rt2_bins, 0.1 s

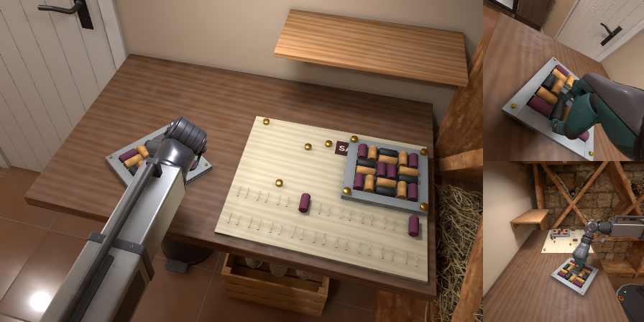R 730 -94 893, 0 1 -100, 78 62 0, 19, tips 15 18 122, 15 73 123, 7 33 70, -8 28 64, -17 31 56. Base. Camera 42 -300 1725, 66 1 -75, 1 -100 0

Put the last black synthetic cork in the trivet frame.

0 128 128 127 128 128 128 243 127 123 129 128 132 128 128 128 128 128 128 128 128 128 128 128 128 128
